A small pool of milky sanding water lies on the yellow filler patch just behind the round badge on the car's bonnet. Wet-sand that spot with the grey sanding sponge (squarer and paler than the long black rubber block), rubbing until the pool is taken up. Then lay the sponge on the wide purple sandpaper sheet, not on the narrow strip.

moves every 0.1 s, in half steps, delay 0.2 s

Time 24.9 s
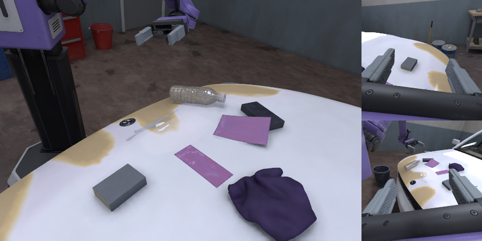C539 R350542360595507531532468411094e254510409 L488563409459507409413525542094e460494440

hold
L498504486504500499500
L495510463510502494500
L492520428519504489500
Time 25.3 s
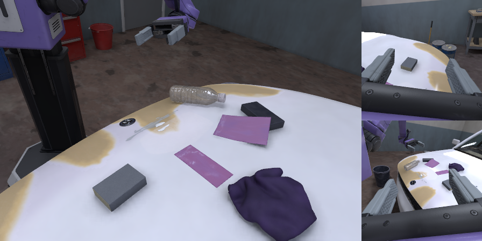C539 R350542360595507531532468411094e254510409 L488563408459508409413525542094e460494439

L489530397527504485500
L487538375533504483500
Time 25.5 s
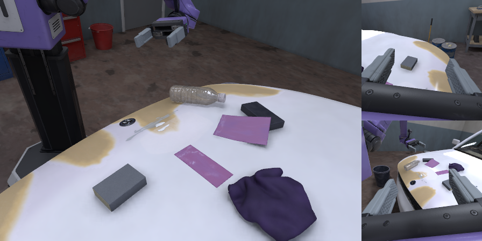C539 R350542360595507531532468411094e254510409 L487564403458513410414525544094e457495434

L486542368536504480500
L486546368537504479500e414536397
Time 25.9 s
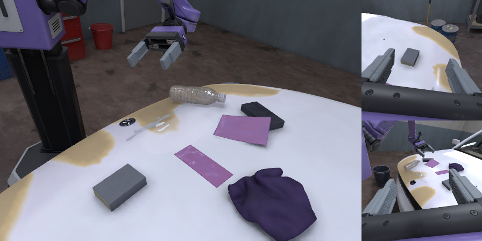C539 R350542360595507531532468411094e254510409 L485571381458536417418525552094e444498416

L487554372536504480500e422562419
L486560377536504480500e430568428
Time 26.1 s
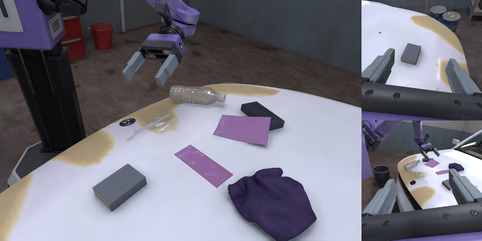C539 R350542360595507531532468411094e254510409 L484576369459548423420522556094e437503407

L485566379536504480500e439574436
L484570391534504482500e449576446
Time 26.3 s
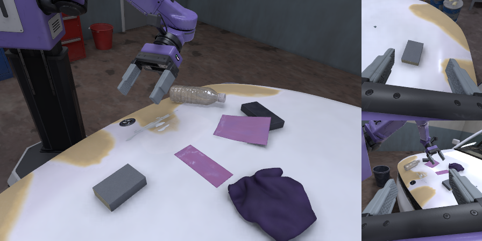C539 R350542360595507531532468411094e254510409 L483581358461559429423521560094e430509401

L486572408530504483500e461574457
L489568431526502484500e472566466
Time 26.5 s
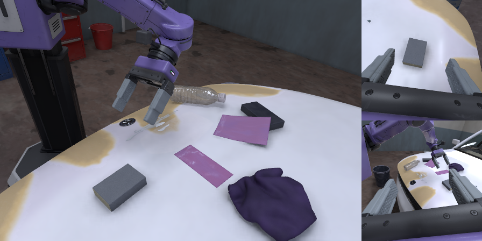C539 R350542360595507531532468411094e254510409 L481588348463568437425518564094e426516396

L491560452520502486500e479554475
L495540473514500491500
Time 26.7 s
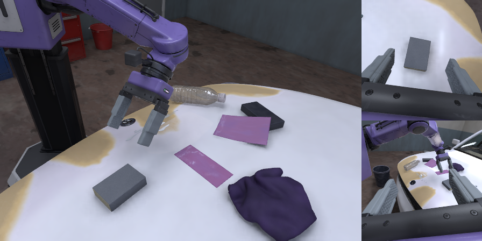C539 R350542360595507531532468411094e254510409 L480594341465575444427516566094e423522392

L497520487
hold
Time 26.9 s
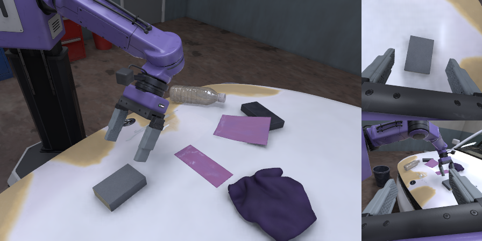C539 R350542360595507531532468411094e254510409 L479599338468579448428515567094e422526391

hold
hold
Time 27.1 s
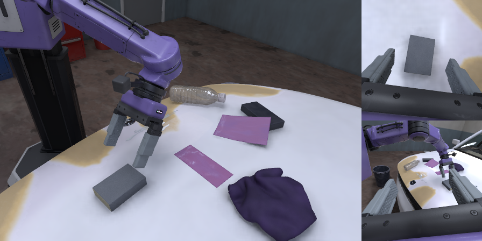C539 R350542360595507531532468411094e254510409 L479599337468580449427514567094e422527390

hold
L499502498
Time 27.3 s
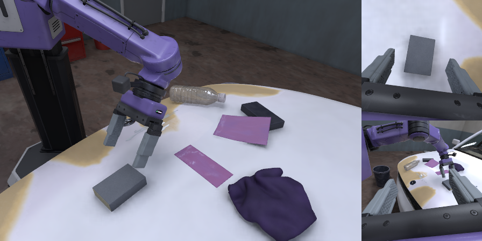C539 R350542360595507531532468411094e254510409 L479599337468580449427515567094e422527390

L494518490
L486538477
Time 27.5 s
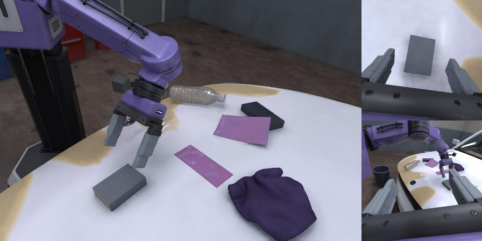C539 R350542360595507531532468411094e254510409 L479599337468580448427515567094e422527390

L483560470e498538488
L484574469e501550486
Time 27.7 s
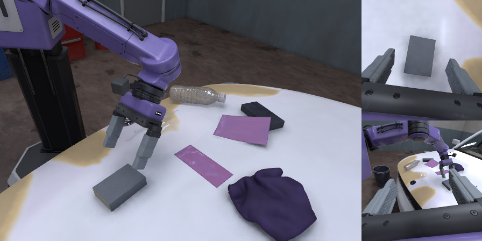C539 R350542360595507531532468411094e254510409 L478602335468580448427515567094e421528390

L491572476e505550488
L497560484e508542491
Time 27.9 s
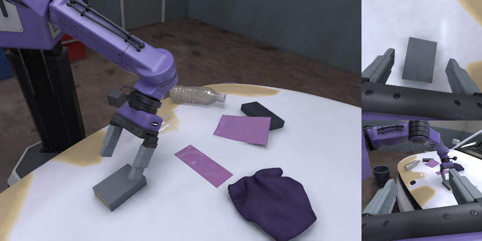C539 R350542360595507531532468411094e254510409 L476608333468580449427514567094e421532389

L502540493
L502524496
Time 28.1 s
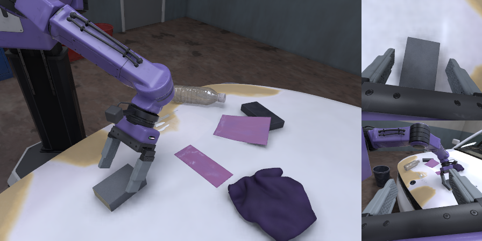C539 R350542360595507531532468411094e254510409 L476615331468580449427514567094e422536388

hold
hold
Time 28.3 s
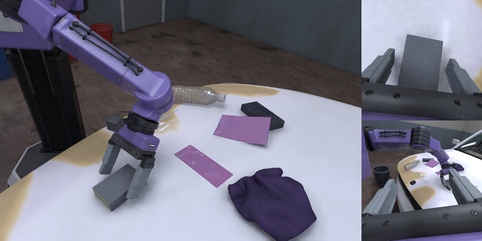C539 R350542360595507531532468411094e254510409 L476617330468580448427514567094e423538387

hold
L500500500500500500460
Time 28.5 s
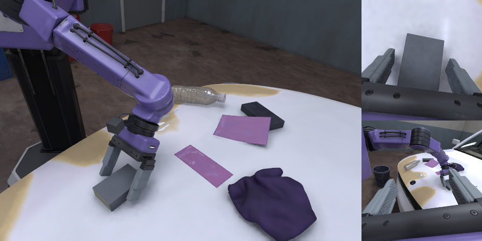C539 R350542360595507531532468411094e254510409 L476618330468580448427515567094e423538387

L500500500500500500460
L500500500500500500460
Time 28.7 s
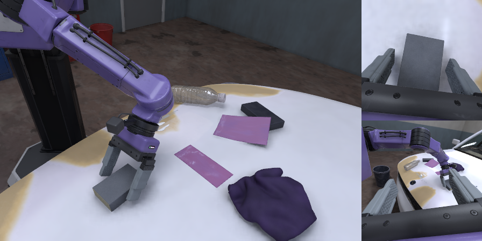C539 R350542360595507531532468411094e254510409 L476618330468580448427515567085e423538387

L501500502500500500490
L501502502500500500490
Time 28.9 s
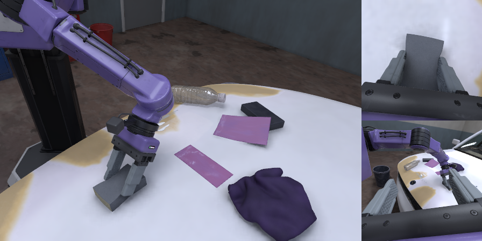C539 R350542360595507531532468411094e254510409 L476617330468580448427515567047e423538387

L500502500500500500490
L500502500
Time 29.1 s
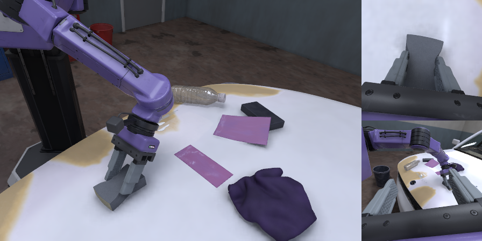C539 R350542360595507531532468411094e254510409 L476617330468579448427515567040e423538387

hold
hold
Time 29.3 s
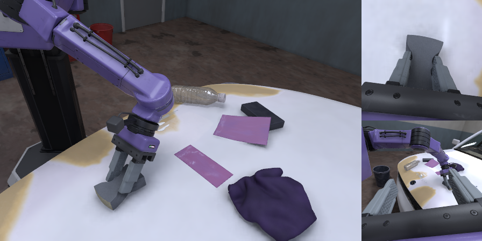C539 R350542360595507531532468411094e254510409 L476617330468579448427515567040e423538387

hold
L500500500
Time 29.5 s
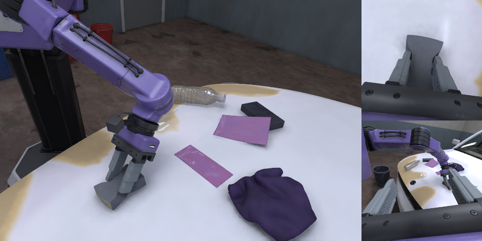C539 R350542360595507531532468411094e254510409 L476617330468579448427515567040e423538387

hold
hold
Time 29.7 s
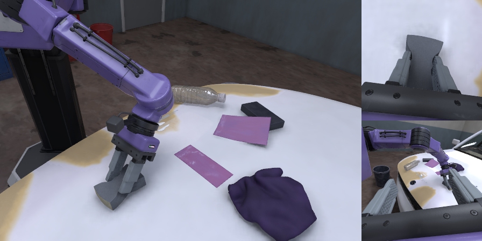C539 R350542360595507531532468411094e254510409 L476617330468579448427515567040e423538388

hold
hold
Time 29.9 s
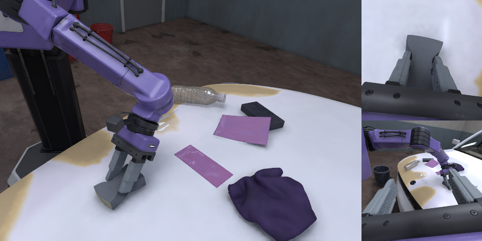C539 R350542360595507531532468411094e254510409 L476617330468579448427515567040e423538388

L497484513500498500500
L496464529497496500500
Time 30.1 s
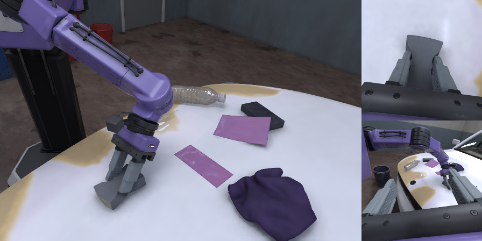C539 R350542360595507531532468411094e254510409 L476617330468579448427515567040e423538388

L493452563494490499500
L492454593493484501500
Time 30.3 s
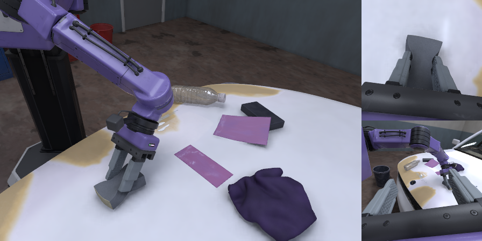C539 R350542360595507531532468411094e254510409 L476615332469579447427515566040e422535388

L492468616493482501500e481422527
L493482623491480502500e497426528
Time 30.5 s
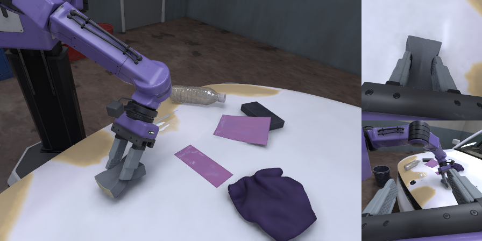C539 R350542360595507531532468411094e254510409 L475610339471578444424517563040e418530389

L495498624491482502500e508442525
L497510625491482502500e514464517
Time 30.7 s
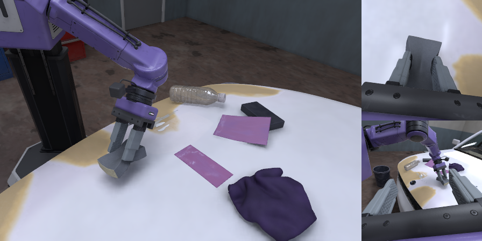C539 R350542360595507531532468411094e254510409 L475608350475576440420519557040e417523392

L502522624491482502500e529482510
L503530620493480501500
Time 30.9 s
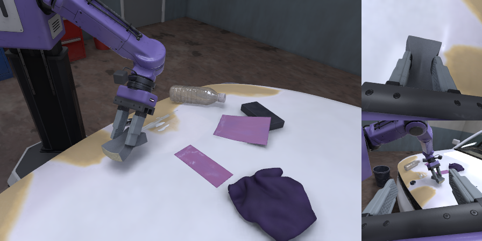C539 R350542360595507531532468411094e254510409 L475609361478574437417520552040e418519394

L506540604493482501500e566492510
L508548582494484502500e577498511
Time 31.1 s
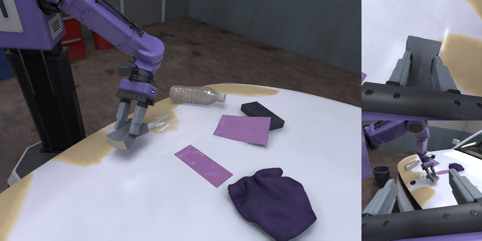C539 R350542360595507531532468411094e254510409 L475611372482572433414521546040e422518394

L510550552e574502511
L507544528498496501500e560506510
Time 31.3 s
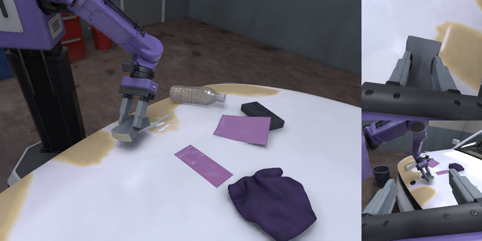C539 R350542360595507531532468411094e254510409 L476615381485571431411522541040e428517395

L505528512e536502506
hold
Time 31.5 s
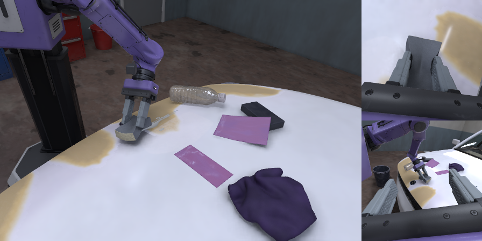C539 R350542360595507531532468411094e254510409 L476619384486570430411521539040e435518396

L500502500
hold
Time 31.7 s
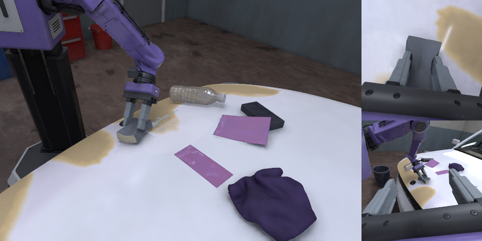C539 R350542360595507531532468411094e254510409 L477621384486570430411522539040e437518397

hold
hold
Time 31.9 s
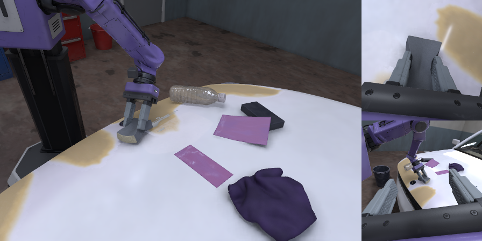C539 R350542360595507531532468411094e254510409 L477621384486570430411522539040e437518397

hold
hold
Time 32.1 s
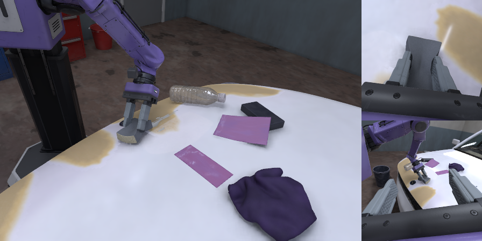C539 R350542360595507531532468411094e254510409 L477621384486570430411522539040e437518397

hold
L502506499
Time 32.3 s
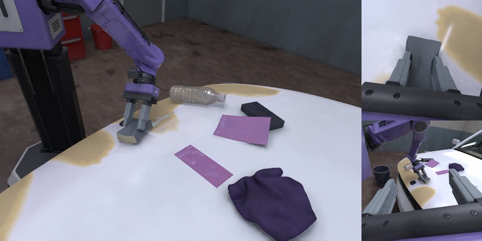C539 R350542360595507531532468411094e254510409 L477621384486570430411521539040e437518397

L503518497
L511524504
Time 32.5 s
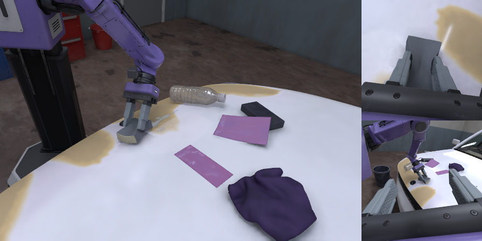C539 R350542360595507531532468411094e254510409 L477621384486570430411522539040e437518397

L520520517
L538508539
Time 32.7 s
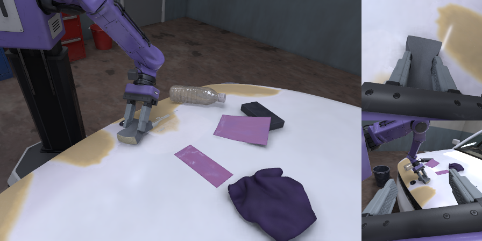C539 R350542360595507531532468411094e254510409 L477623384486570430411522539040e438520396

L557500565
L571500582
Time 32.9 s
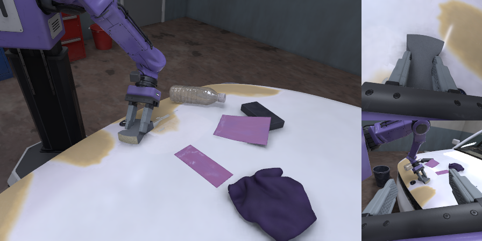C539 R350542360595507531532468411094e254510409 L479624386486570430411522539040e442521397

L578504591
L571506582
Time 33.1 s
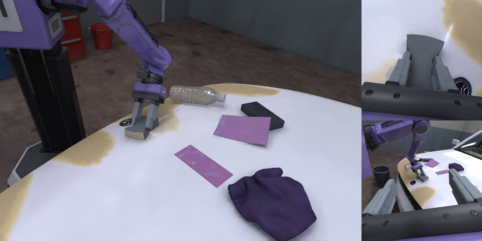C539 R350542360595507531532468411094e254510409 L485623393486570430411522539040e449522400

L557506565
L534502529
